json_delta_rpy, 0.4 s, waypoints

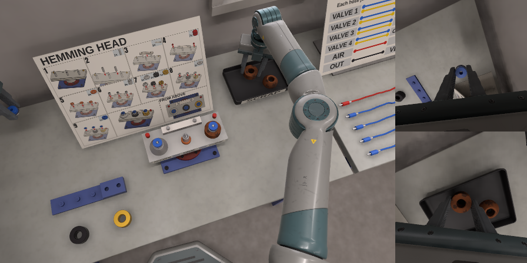R 793 -444 33, 0 1 -100, -44 -90 -1, 51. L 736 342 182, 0 0 -100, 99 -16 0, 28. Base. Camera 233 -95 959, 37 -9 -93, -24 -97 0

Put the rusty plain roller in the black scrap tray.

{"right": {"position": {"x": -0.6, "y": 0.1, "z": -7.3}, "rotation": {"roll": 0.0, "pitch": -0.1, "yaw": 0.0}, "grip": 0.32}, "left": {"position": {"x": -0.4, "y": 0.2, "z": 0.4}, "grip": 0.17}, "base": {"forward": 0.0, "left": -0.1, "turn_left": 0.0}}
